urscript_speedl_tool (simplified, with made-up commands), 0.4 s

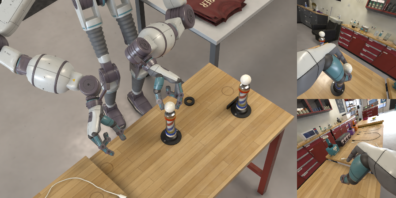R -216 1419 959, 66 64 -40, -52 0 -85, 38, tips 21 18 153, 21 98 155, 9 54 93. L 0 1356 1094, 1 67 -74, -100 0 -2, 22, tips 21 -29 153, 22 -86 154, 9 -55 79. Base. Camera 1565, -5 77 64, 100 6 0

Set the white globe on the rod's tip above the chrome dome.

right: speedl(in_tool([0.000, 0.000, 0.000, 0.00, 0.00, 0.00]), a=5)
right: rq_move(174)
right: set_thumb([0.000, 0.000, 0.000])
right: set_index([0.000, 0.000, 0.000])
right: set_middle([0.000, 0.000, 0.000])
left: speedl(in_tool([0.000, -0.002, 0.001, -0.12, 0.01, 0.12]), a=5)
left: rq_move(241)
left: set_thumb([0.004, 0.000, 0.000])
left: set_index([0.000, 0.000, 0.000])
left: set_middle([0.000, 0.000, 0.000])
set_base([0.000, 0.000, 0.000])
